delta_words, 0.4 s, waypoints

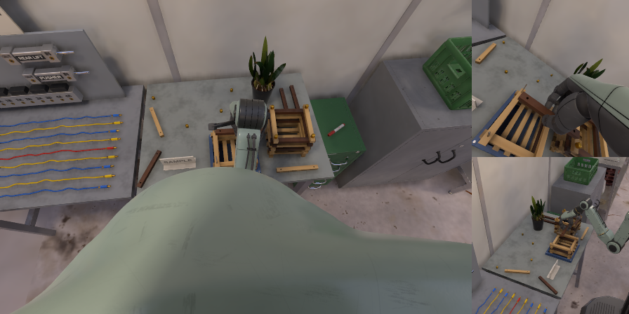R 7 665 435, -1 100 -5, -6 5 100, 13, tips 21 43 148, 29 75 148, 4 75 147, -14 49 80. Base. Camera 878, 0 90 44, 100 0 0

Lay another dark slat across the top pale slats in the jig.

R right 0 close 13t500516495i499493497m501493497r500500500 B428498533
